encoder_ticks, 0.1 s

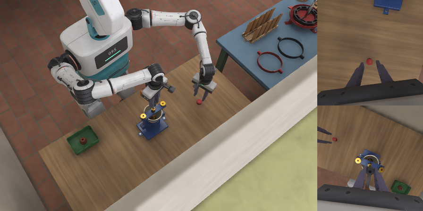R joints 118 9 -102 83 -62 87 64, 444 4 280, 0 0 -100, 11 -99 0, 27. L joints 94 49 -107 83 -85 77 -47, 521 313 86, -1 -1 -100, -99 -17 1, 46. Torso joints 339. Base. Camera 942 -531 1546, -32 37 -87, 70 71 4
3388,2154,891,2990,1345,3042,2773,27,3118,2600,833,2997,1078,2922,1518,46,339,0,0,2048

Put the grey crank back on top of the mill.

3385,2159,888,2999,1342,3036,2776,0,3096,2602,827,2978,1068,2899,1559,46,338,0,0,2048
